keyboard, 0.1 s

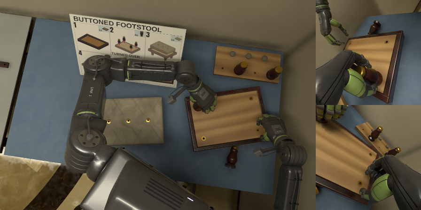R 406 1148 109, 0 100 -2, -10 2 99, 36, tips 15 21 124, 21 72 125, 4 72 125, -13 72 121, -28 74 110. L 166 1155 211, 0 100 0, -79 0 62, 41, tips 15 -18 124, 22 -75 125, 4 -74 125, -12 -73 122, -28 -75 109. Base. Camera 1236, 0 98 18, 100 0 0

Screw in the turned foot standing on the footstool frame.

R> a1 e11 x5 thumb -1 -4 1 index 0 2 0 L> w1 e11 x16 thumb 1 -7 -2 index 0 3 -1
